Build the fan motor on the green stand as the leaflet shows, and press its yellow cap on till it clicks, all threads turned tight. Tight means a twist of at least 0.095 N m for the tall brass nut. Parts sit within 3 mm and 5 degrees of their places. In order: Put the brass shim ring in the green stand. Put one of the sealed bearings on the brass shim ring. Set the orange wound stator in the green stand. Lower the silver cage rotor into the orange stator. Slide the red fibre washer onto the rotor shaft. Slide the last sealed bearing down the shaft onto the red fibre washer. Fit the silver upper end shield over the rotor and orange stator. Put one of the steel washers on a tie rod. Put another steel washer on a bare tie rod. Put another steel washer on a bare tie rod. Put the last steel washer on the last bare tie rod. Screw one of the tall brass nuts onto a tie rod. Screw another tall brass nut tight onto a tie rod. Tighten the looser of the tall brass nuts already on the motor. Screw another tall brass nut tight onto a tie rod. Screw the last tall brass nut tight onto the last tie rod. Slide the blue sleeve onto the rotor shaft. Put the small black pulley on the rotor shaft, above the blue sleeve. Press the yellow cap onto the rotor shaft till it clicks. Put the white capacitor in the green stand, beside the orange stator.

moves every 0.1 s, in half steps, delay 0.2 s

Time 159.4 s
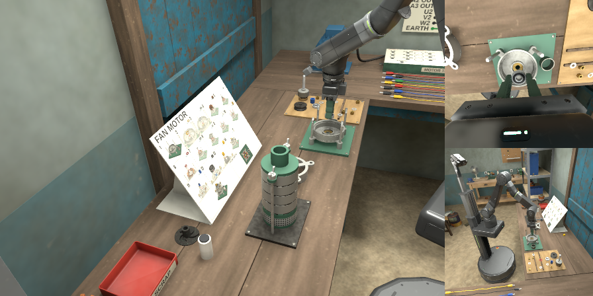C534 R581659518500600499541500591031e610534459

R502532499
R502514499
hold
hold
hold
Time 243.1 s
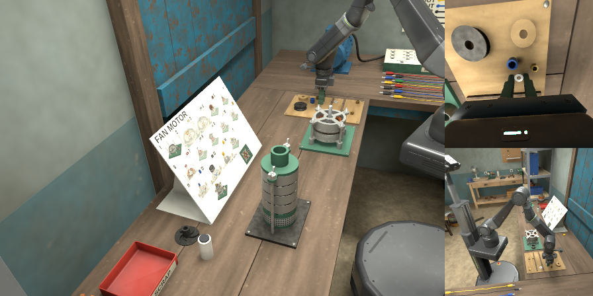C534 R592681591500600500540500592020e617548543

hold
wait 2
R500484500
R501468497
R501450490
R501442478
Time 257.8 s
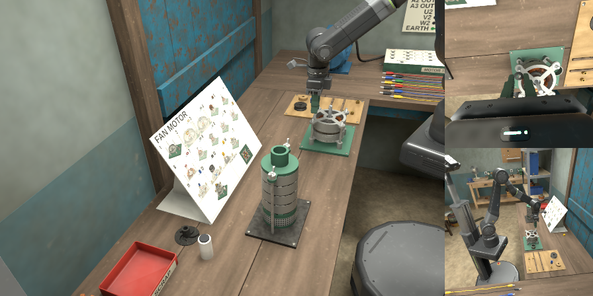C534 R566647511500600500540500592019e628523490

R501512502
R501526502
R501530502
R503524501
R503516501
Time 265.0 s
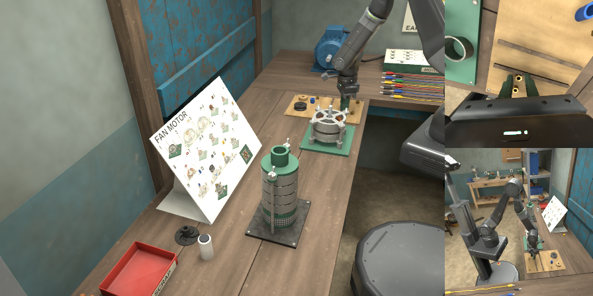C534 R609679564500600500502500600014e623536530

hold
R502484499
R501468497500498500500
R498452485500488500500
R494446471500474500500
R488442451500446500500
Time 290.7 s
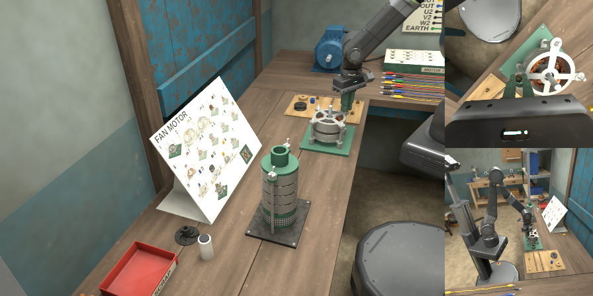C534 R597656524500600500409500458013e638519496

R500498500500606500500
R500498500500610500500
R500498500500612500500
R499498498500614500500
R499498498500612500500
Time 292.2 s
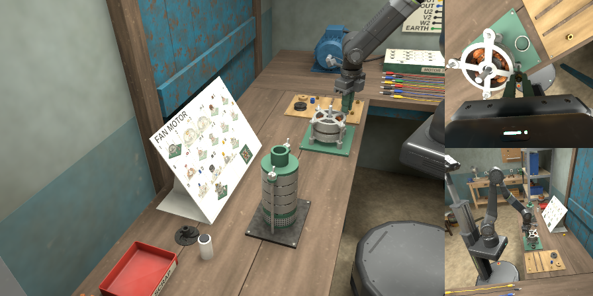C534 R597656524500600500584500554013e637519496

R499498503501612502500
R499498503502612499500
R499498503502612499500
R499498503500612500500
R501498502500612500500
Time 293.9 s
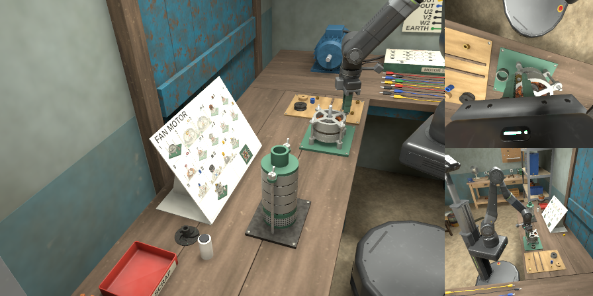C534 R597656524500600499495499400021e637519496

R502476499
R504466502500498500500
R506466506500494500500
R511476517500478500504
R518494533500456500500
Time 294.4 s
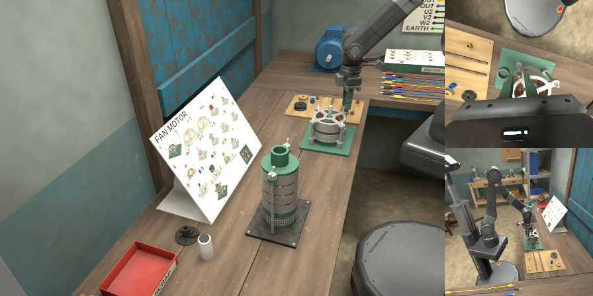C534 R597652524500600500496500400023e642518495

R524510546500432500500
R527522551502412499500
R529526550502400499500
R528528549500396500500
R527528547500396500500
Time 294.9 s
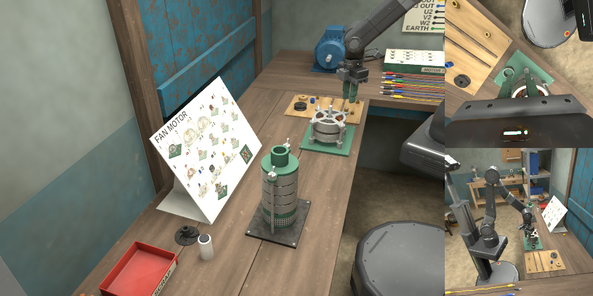C534 R602651534500600500543500410027e643518499

R526526545500396500500
R526528545500396500500
R527530547500396500500
R526532550501398502500
R527534551501402502500
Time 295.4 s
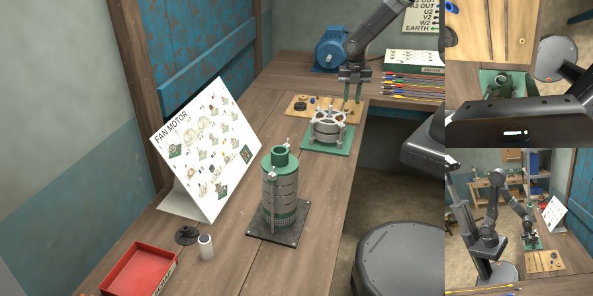C534 R608658545500600500596500474027e638521509

R527536547502414499500
R524538542502434499500
R519534531502458499500
R510528515500480500500
R502518503
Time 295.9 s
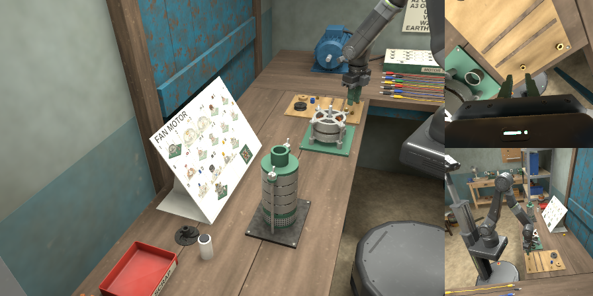C534 R615669559500600500580500560027e633527522

R502508499
hold
hold
hold
hold
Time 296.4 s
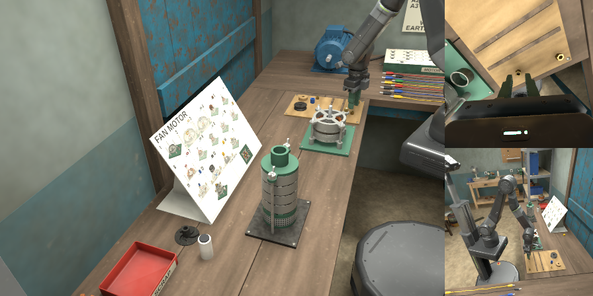C534 R617673561500600500574500567027e630530526

hold
R501498497
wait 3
R501510497500498500500
R501522497500496500500
R499530498
R502530499500498500500
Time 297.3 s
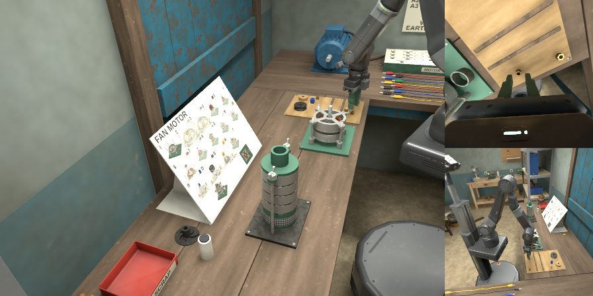C534 R617674561500600500574500567027e630530527

R502524499
R502516499
hold
hold
R502498499501500502473
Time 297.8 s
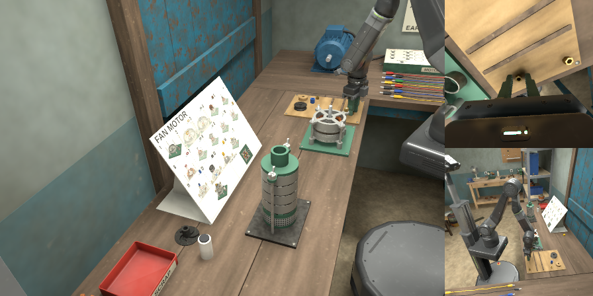C534 R616681561500600500573500569027e625535531

hold
hold
hold
hold
hold
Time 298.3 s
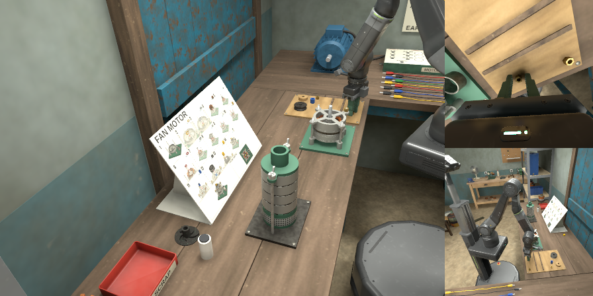C534 R616681561500600500573500569027e625535531

hold
hold
R501484497
R498468497500498500500
R490448487502488499500
R478436476500476500500
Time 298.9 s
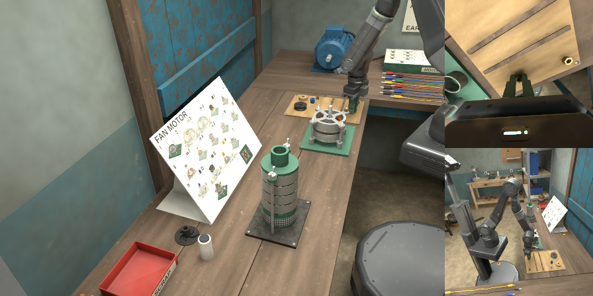C534 R616679561500600500573500569013e626534530

R461430461500452500500
R449432449500430500500
R443440443500414500500
R442450444500406500500
R446456447500400500500
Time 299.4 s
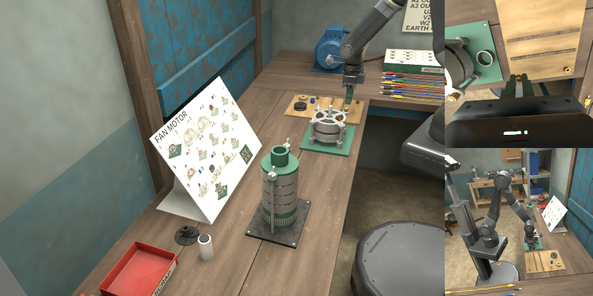C534 R607662552500600501538499592013e633524515

R449460449497398499500
R450464451497398499500
R451468452498398501500
R451468452499398503500
R451470452500398500500
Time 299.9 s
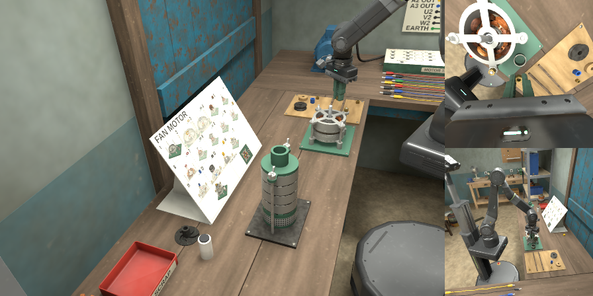C534 R592651538500600500448500585013e637520502

R450470451500398500500
R449472449500398500500
R446472447498400501500
R442476444498402501500
R446484447498414501500
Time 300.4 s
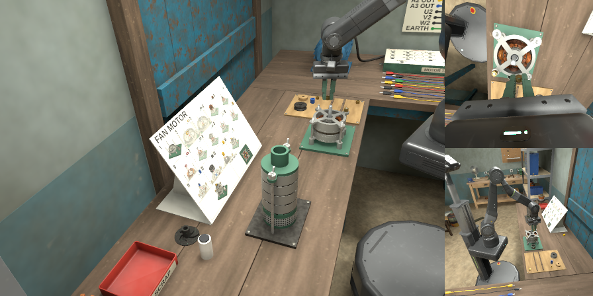C534 R579643525500600500400500507013e637519495

R450496451500430500500
R463512464500454500500
R476526477498474501500
R491530489498488501500
R498526497
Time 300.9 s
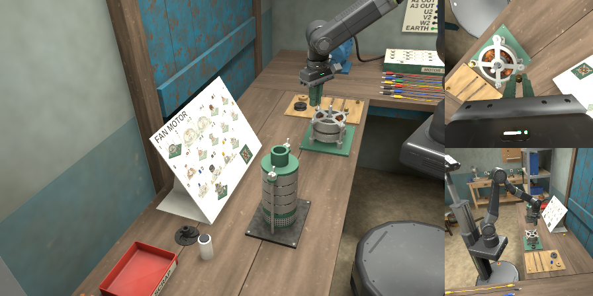C534 R565643512501600500415501447013e631521490

R503514501
hold
hold
hold
hold
hold
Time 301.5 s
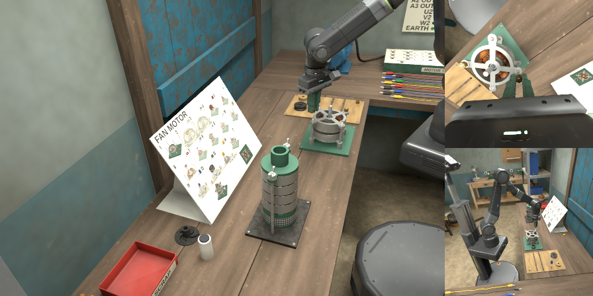C534 R565647511500600500417500444013e626523490

R504498502
hold
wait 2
R503514501
R503526501
R503528501
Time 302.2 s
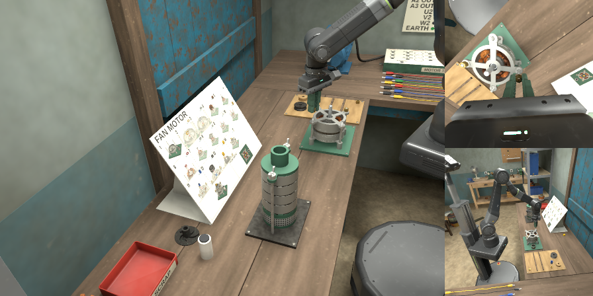C534 R565647512500600500417500444013e627523490

R500522500
R500516500
R503512501
R503512501
R503512501
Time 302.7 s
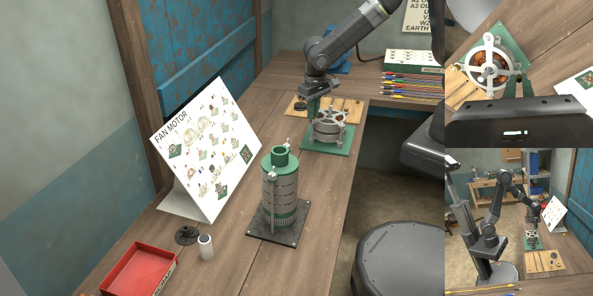C534 R565654512500600500417500444013e622525491

hold
R503504501
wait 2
R503504501500534500500
R503504501500568500500
R503504501500592500500
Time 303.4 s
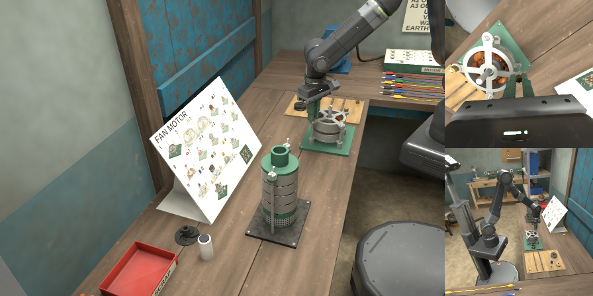C534 R565655512500600500417500444013e621526491

R503504501500606500500
R503504501500612500500
R503504501500614500500
R503504501500614500500
R503504501500614500500
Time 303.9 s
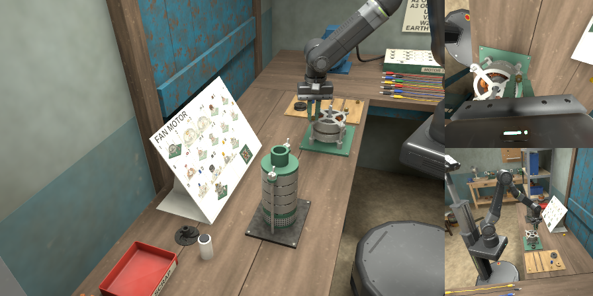C534 R565655512500600500403500523013e621526491

R503504501500614500500
R501504502500612500500
R500504500500612500500
R500504500500614500500
R501504502500614500500
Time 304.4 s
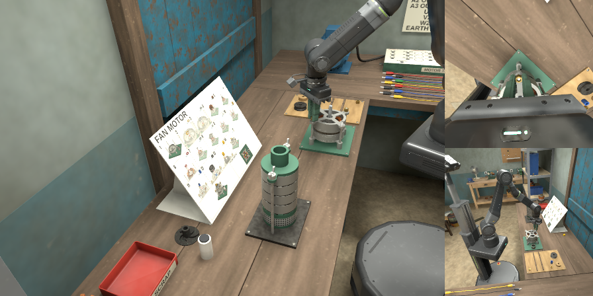C534 R565655512500600500470500596013e621526491

R501504502500614500500
R501504502500614500500
R501504502500614500500
R501504502500612500500
R501504502500612500500
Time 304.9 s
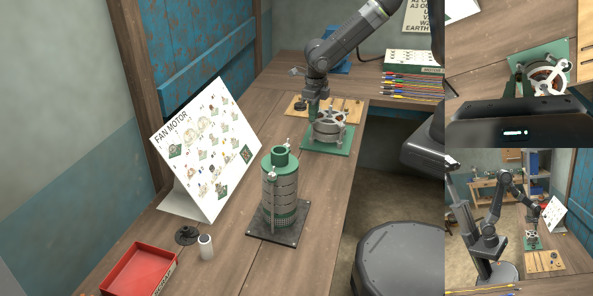C534 R565655512500600500568500574013e621526491

R501504502500614500500
R501504502500614500500
R501504502500614500500
R501504502500614500500
R501504502500614500500
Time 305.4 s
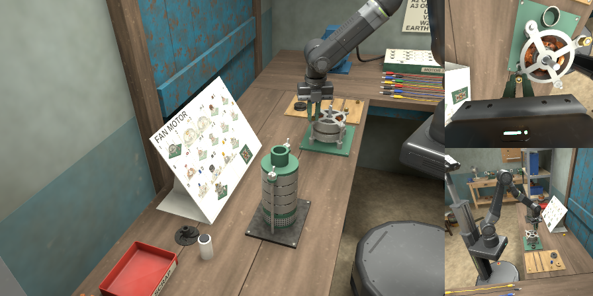C534 R565656512500600500598500479013e621526491

R501502502500612500500
R501502502500600500500
R501502502500584500500
R501502502500550500500
R501502502500518500500
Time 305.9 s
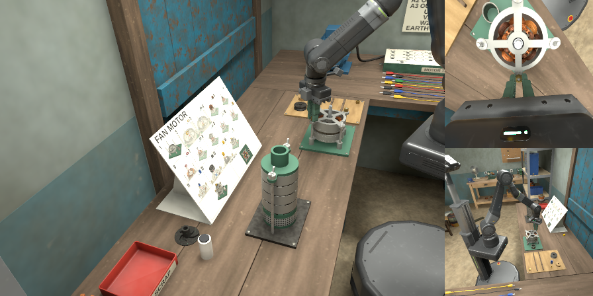C534 R565656512500600500535500406013e621526491

R501502502500504500500
hold
R503502501500500500510
R503502501500500500508
hold
hold
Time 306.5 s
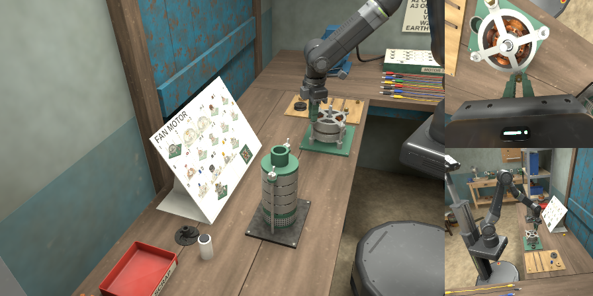C534 R565656512500600500514500401013e621526491

hold
hold
R503498501500494500500
R501498502500464500500
R501500502500428500500
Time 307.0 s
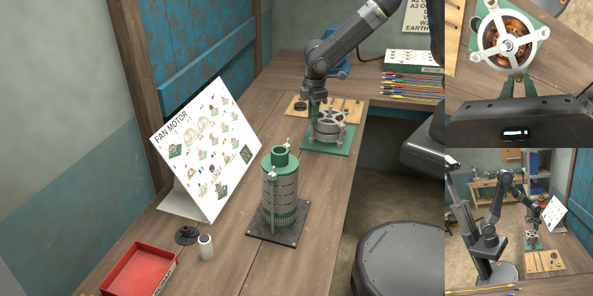C534 R565656512500600500514500401021e620526491

R502500499500404500500
R502498499500394500500
R503498501500390500500
R503498501500388500500
R503498501498388501500
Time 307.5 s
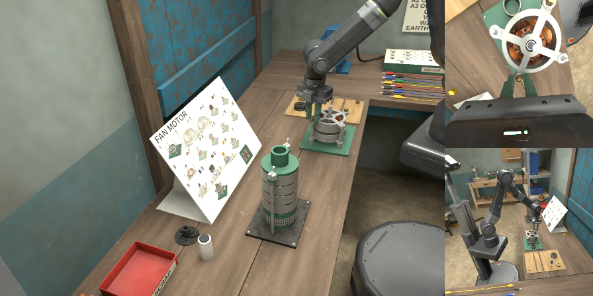C534 R565656512500600500572500430021e620526491

R503498501498388501500
R503500501500388500500
R502500499500388500500
R502500499500388500500
R503498501500388500500
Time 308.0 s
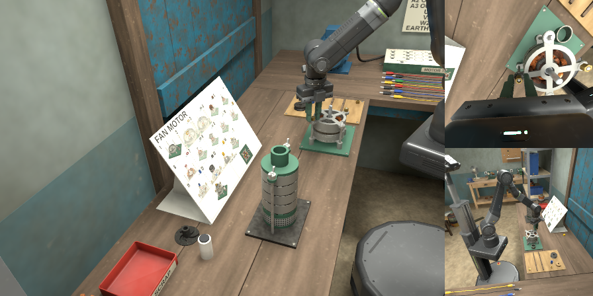C534 R565656512500600500593500536021e620526491

R503498501500388500500
R503498501500388500500
R503500501500388500500
R503500501500388500500
R503498501500388500500
